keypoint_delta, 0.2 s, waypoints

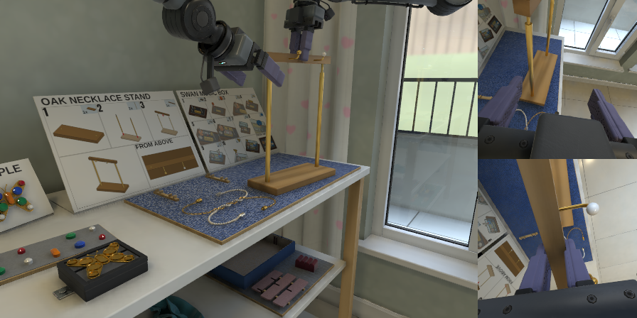R 163 -56 937, -12 99 -10, 67 0 -74, 23. L 42 2 720, 59 47 65, 74 0 -67, 94. Base. Camera 1108, 0 24 97, 100 0 0

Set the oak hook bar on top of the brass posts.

R500507500516500483484500517 L500500500 B500500500
